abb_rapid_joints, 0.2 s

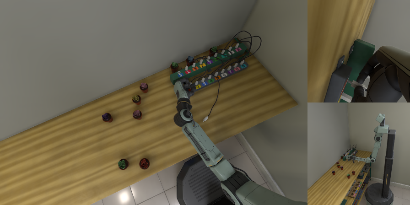R joints -6 5 91 -62 -47 -13, 667 -122 55, 26 -91 -33, 96 28 -1, 0, tips 21 42 129, 25 67 132, 9 54 76, -14 52 67. Torso joints 691. Base. Camera 347 191 840, 38 -8 -92, -45 -88 -11
MoveAbsJ [-6.3,4.8,91.1,-61.5,-46.5,-13.4], vmax, fine, tool0;
g_MoveTo 0.0;
Set_thumb [21.1,42.2,128.7];
Set_index [24.5,66.7,131.7];
Set_middle [8.5,53.9,75.9];
Set_ring [-13.7,51.6,67.2];
Set_torso [690.7];
Set_base [0.0,0.0,0.0];

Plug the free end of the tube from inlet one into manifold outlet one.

MoveAbsJ [-6.4,4.9,92.0,-60.8,-47.6,-14.5], vmax, fine, tool0;
Set_thumb [25.9,66.1,115.7];
Set_index [30.5,41.7,111.6];
Set_middle [8.5,53.7,75.7];
Set_ring [-13.7,51.7,67.1];
Set_base [0.2,0.0,0.0];
